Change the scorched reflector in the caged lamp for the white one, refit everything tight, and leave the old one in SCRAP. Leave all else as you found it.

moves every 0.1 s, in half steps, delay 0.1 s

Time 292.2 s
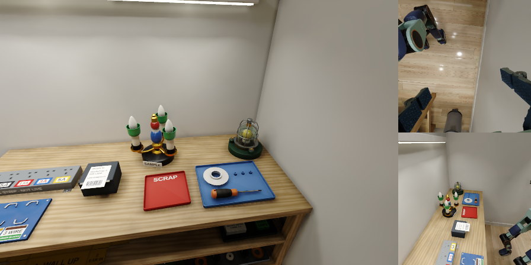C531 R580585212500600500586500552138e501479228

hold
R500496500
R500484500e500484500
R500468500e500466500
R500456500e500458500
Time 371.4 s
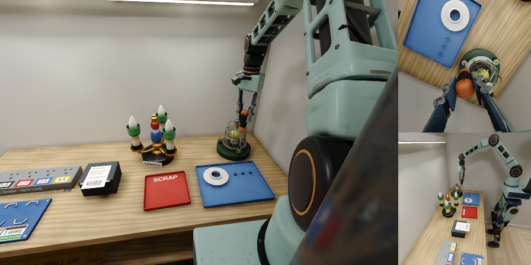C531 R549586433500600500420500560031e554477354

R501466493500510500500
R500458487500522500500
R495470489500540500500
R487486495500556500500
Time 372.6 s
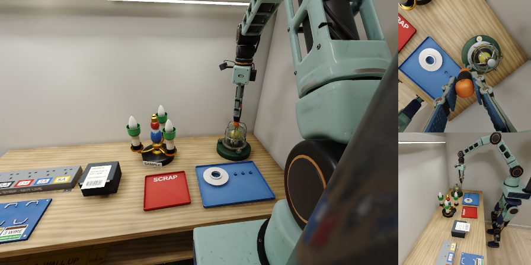C531 R540578432501600501536499593031e541473351

R481502511500584500500e462512508
R482500513500582500500
R483498516500584500500
R486500517500584500500
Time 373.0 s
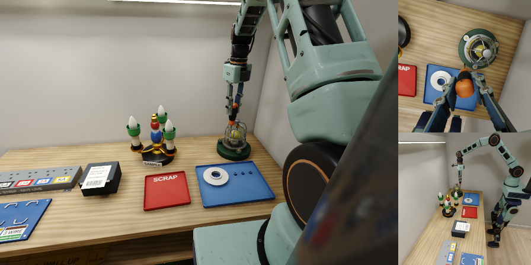C531 R536579435501600500584499554031e534475352

R486500517503584501500
R486500517503584501500
R483498516500584500500
R483500516500584500500
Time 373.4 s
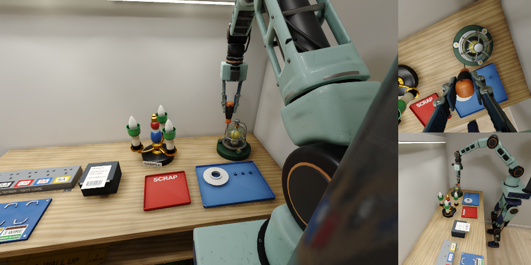C531 R533578438501600500600499493031e529479355

R486500517500582500500
R486500517501582502500
R487500519503584501500
R486500517502584499500
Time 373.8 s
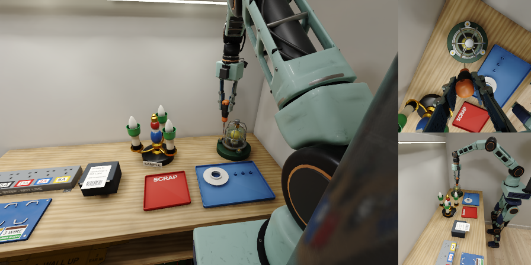C531 R529579442500600500576500435031e524484358

R486500517500584500500
R489502518501584502500
R492502521501584502500
R495502522500584500500
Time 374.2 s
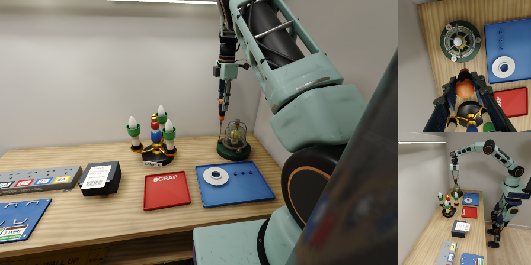C531 R527579446500600500523500403031e520489360

R497504523500584500500
R499506522500584500500
R501504522500584500500
R499504522503584501500
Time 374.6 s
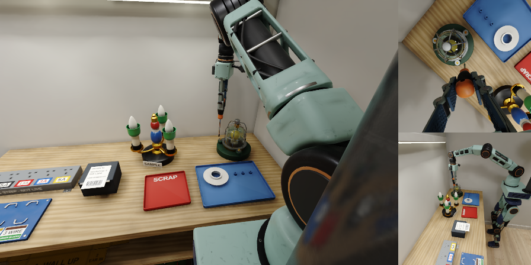C531 R526580452500600499454499411031e519498365

R500504524503584501500
R501506522500580500500
R506508517500566500500
R509510511500548500500
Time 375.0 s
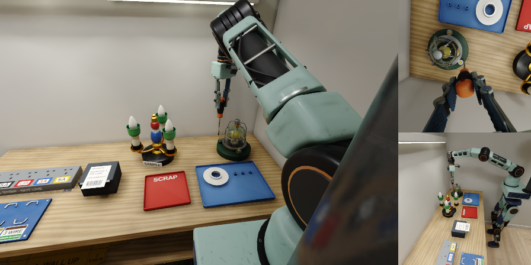C531 R526581456500600500413500451031e520505369

R512512503503528501500
R514514498
R511508495500502500500
R505502498
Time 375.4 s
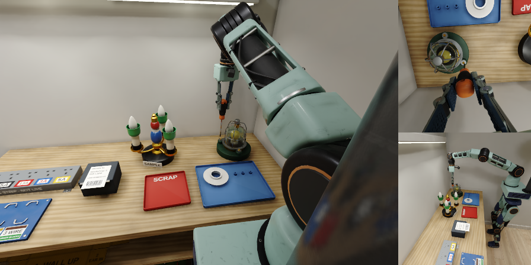C531 R529584456500600501407500463031e521505369

R502502499
hold
R500500500500502500500
hold
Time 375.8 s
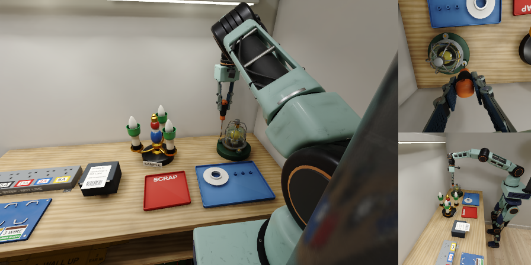C531 R529584456500600500407500464031e521505369

hold
R499504503
R500512504
R502514504
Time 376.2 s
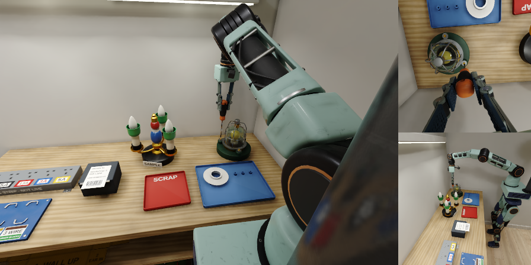C531 R529585457500600500407500464031e521506369

R501512502
R500512500e492510501
R499514498500492500500
R498512501500452500500
